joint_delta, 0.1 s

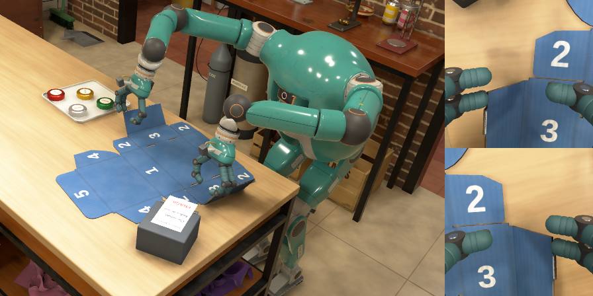R joints 120 63 -80 84 -97 81 -39, 663 -211 864, 30 -8 -95, -3 -100 7, 48, tips 0 -32 130, 12 31 131, -12 36 130. L joints 120 61 -79 82 -97 80 -41, 672 196 865, 32 6 -95, 1 -100 -6, 48, tips 0 32 130, 12 -31 131, -12 -34 129. Torso joints 331. Base. Camera 1459 980 1716, -61 -58 -54, -75 64 15

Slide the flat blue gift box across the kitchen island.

R503474497489501502517491t500500500i500500500m500481496 L509476489494503499521493t500500500i500500500m500515497 B500500500
